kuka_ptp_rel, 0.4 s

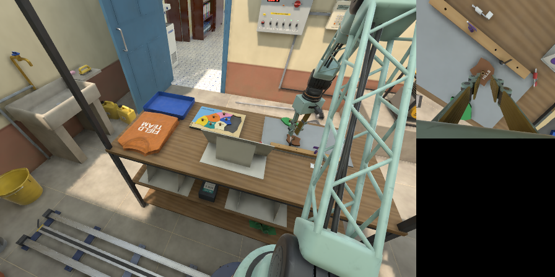R joints 41 52 94 1 34 -37, 661 -553 82, 0 1 -100, 10 100 1, 32. Torso joints 224. Base. Camera 57 185 826, 67 -21 -71, -30 -95 0

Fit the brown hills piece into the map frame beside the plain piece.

PTP_REL {A1 0.91, A2 0.56, A3 0.38, A4 0.47, A5 -1.27, A6 -1.87}
